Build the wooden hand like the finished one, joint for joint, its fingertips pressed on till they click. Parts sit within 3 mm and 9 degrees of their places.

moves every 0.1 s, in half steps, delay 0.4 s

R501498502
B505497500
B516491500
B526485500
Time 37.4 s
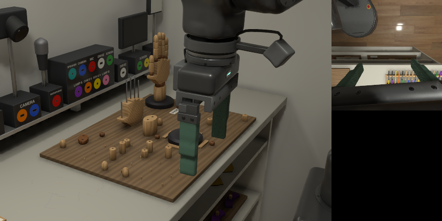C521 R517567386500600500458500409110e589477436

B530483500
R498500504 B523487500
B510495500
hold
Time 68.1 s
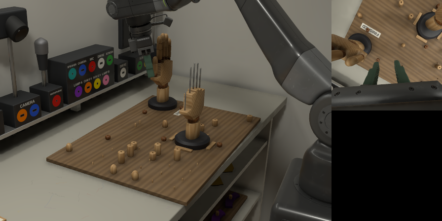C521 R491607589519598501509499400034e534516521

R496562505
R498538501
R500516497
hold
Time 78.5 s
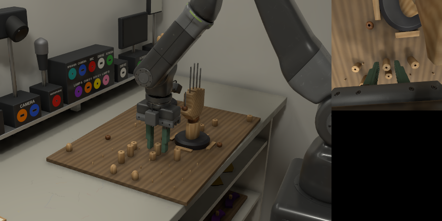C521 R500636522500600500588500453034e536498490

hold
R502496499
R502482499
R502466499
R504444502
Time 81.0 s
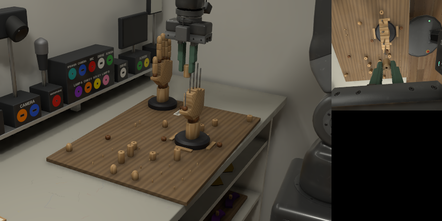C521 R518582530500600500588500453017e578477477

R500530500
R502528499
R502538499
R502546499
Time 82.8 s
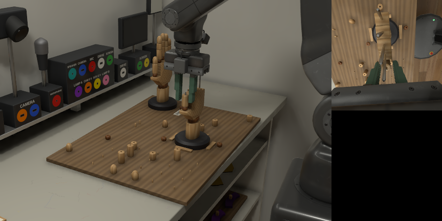C521 R518602530500600500588500453034e567481483

R500452500
R500430503
R499416508
R495412516
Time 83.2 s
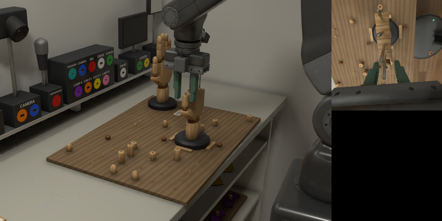C521 R518600530500600500588500453034e569480482

R492426529
R487450540
R483484553
R478518564
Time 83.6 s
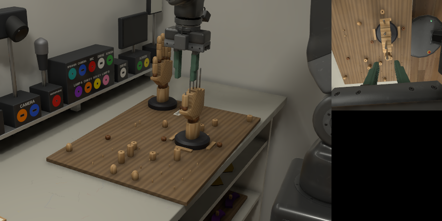C521 R517582532500600500588500453034e577477478

R478544570
R478560570
R480570563
R482576559
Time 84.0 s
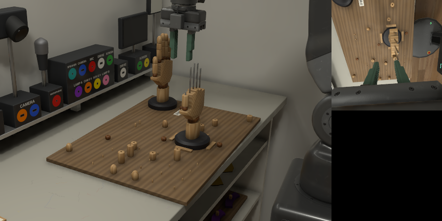C521 R513578544500600500588500453034e572480484

R484582552
R487586545
R489588536
R491590527
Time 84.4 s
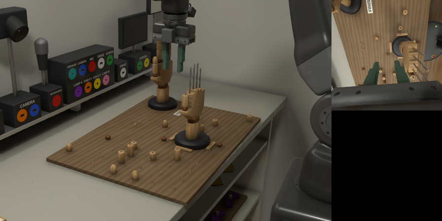C521 R508593558500600499588500453034e559487497

R495590519
R497584512
R498568504
R500546500
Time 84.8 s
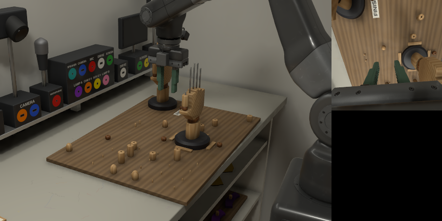C521 R505613567500600500588500453034e549497508

R503524498
R502508499
R500500497
hold
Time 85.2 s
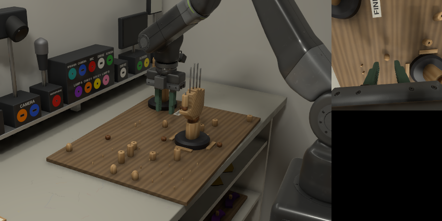C521 R505629569500600500588500453034e542505515

hold
hold
R502514499
R500530497
R500534497
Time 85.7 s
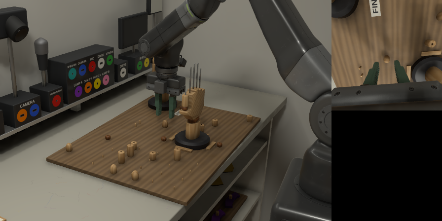C521 R505630569500600500588500453034e542506515

R502526499
R502514499
hold
hold
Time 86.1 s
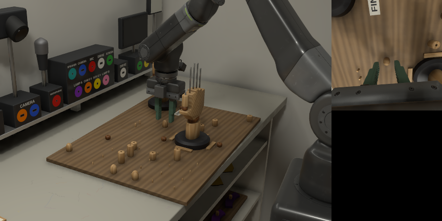C521 R505636569500600500588500453034e540508517

R500498497500500500466
hold
hold
R502498499
hold
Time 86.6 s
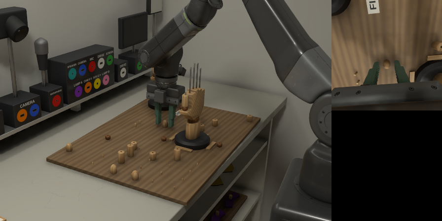C521 R505638569500600500588500453034e539510517

hold
R502496499
R500482497
R502462496
R504436489
R507416480
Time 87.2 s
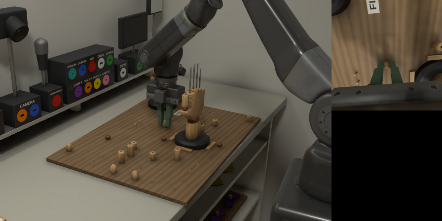C521 R505638569500600500588500453016e539509518

R510406470
R513406460
R515406453
R518408448
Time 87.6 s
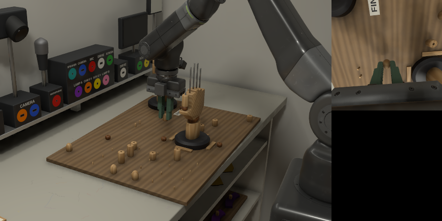C521 R505627568500600500588500453016e545502512

R517410447
R519412445
R520412444
R519414443
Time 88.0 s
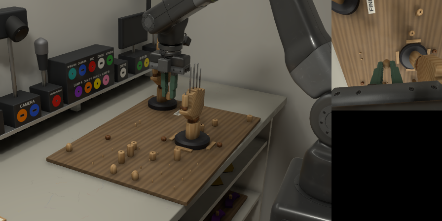C521 R508606559500600500588501453016e556490499

R520418440
R521428439
R521452441
R518482451
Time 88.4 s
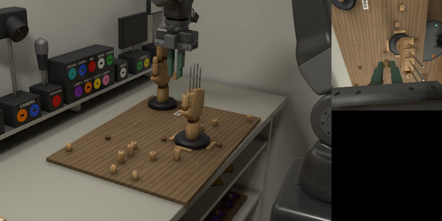C521 R512587547500600500588500453016e569481486

R511520464
R506548478
R504550489
R502536496
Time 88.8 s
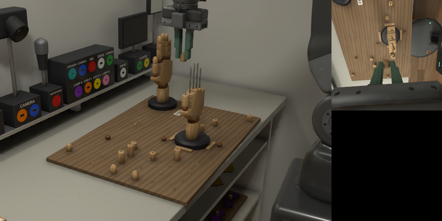C521 R516574534500600500588500453016e580477476

R502518499
hold
hold
R502518499
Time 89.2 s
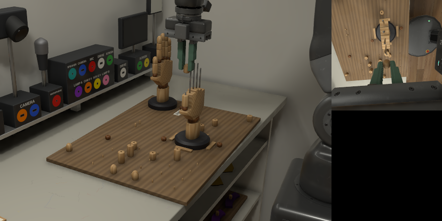C521 R518582530500600500588500453016e577477477

R502534499
R500538500
R500534500
R502530499
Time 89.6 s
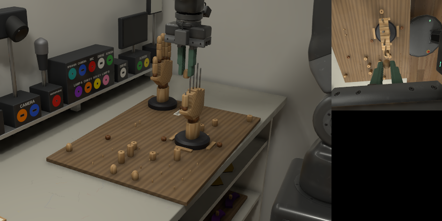C521 R517584530500600500588500453016e576477478

R502526499
R500522497
R502520499
R504516502
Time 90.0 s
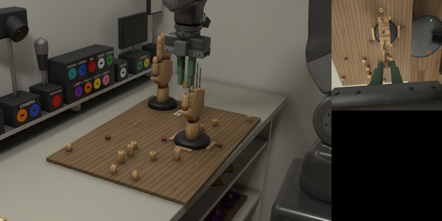C521 R517593530500600500588500453016e572479480

R504510502
hold
hold
R504504502
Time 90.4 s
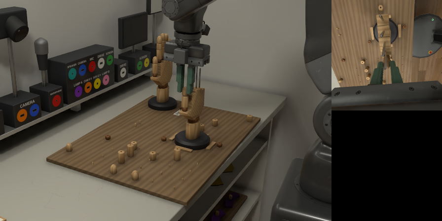C521 R517596529499600500588500453016e570479481

R504498502
R504494502
R503492500
hold
hold
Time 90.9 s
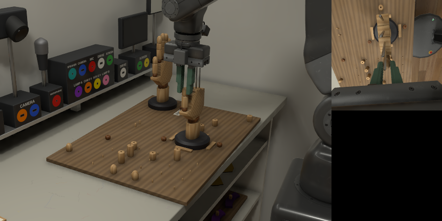C521 R517596529500600500588500453016e571479481

hold
R500500497
R500504497
hold
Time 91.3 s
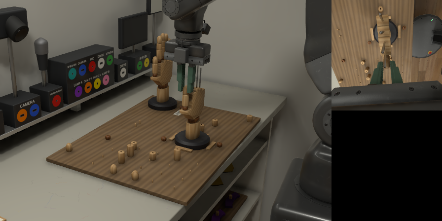C521 R518595530500600500588500453016e571479481

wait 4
R500502500
hold
hold
R503502500500500500518
